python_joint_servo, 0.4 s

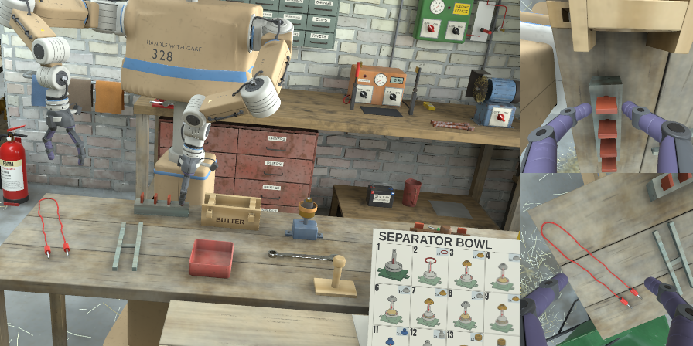R joints 100 38 -120 107 -60 4 83, 370 -262 200, 0 10 -100, 29 95 9, 93, tips 0 -55 146, 0 55 146. L joints 66 4 -114 102 -60 -31 13, 227 50 61, 3 -15 -99, 98 18 0, 36, tips 0 27 146, 0 -26 146. Torso joints 665. Base. Camera 1764 449 812, -92 -10 -38, -14 99 9
right.servo_j([1.753, 0.672, -2.091, 1.861, -1.052, 0.062, 1.452])
right.gripper.move(0.093)
right.move_thumb(0.000, -0.055, 0.146)
right.move_index(0.000, 0.055, 0.146)
left.servo_j([1.157, 0.072, -1.986, 1.776, -1.051, -0.540, 0.231])
left.gripper.move(0.036)
left.move_thumb(0.000, 0.027, 0.146)
left.move_index(0.000, -0.026, 0.146)
torso.move(0.665)
base.move(0.000, 0.000, 0.000)

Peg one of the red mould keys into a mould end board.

right.move_thumb(0.000, -0.056, 0.146)
left.servo_j([1.156, 0.072, -1.987, 1.776, -1.050, -0.541, 0.229])
left.gripper.move(0.023)
left.move_thumb(0.000, 0.020, 0.146)
left.move_index(0.000, -0.018, 0.146)
